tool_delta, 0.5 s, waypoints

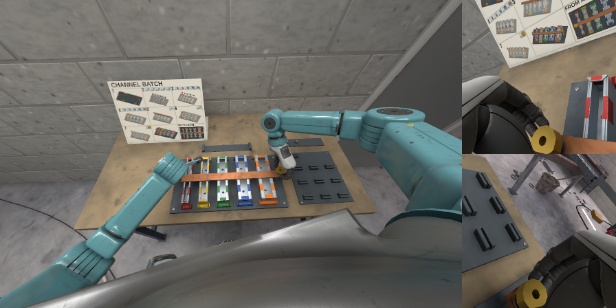R 205 559 307, 0 100 0, 46 0 -89, 31, tips 14 21 125, 22 67 126, 4 66 126. L -227 558 288, 0 100 0, 73 0 -68, 31, tips 15 -21 124, 21 -68 125, 4 -67 126. Base. Head -15 55. Camera 638, 0 82 57, 100 0 0

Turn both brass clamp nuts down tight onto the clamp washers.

R498500500500500627481t502523495i499484495m501492497 L501502501500500626481t502472492i500516495m501510497 B500500500
